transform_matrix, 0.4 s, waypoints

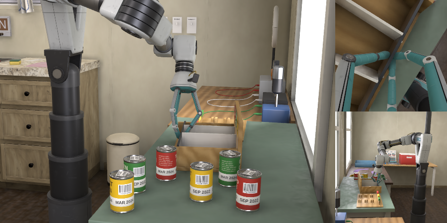R 435 -137 63, 2 -39 -92, -100 -7 1, 3, tips 0 -9 199, 5 5 199, -5 5 198. Base. Camera 615 -1497 441, -16 96 -21, 99 16 1
matrix: 0.066 -0.998 0.019 0.435 -0.920 -0.068 -0.387 -0.137 0.387 0.008 -0.922 0.063; gripper: 0.003; thumb: 0.000 -0.009 0.199; index: 0.005 0.005 0.199; middle: -0.005 0.005 0.198
base: 0.000 0.000 0.000

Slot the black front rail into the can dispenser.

matrix: 0.066 -0.998 0.019 0.435 -0.920 -0.068 -0.386 -0.137 0.386 0.008 -0.922 0.062; gripper: 0.010; thumb: 0.000 -0.015 0.199; index: 0.011 0.008 0.199; middle: -0.011 0.008 0.198
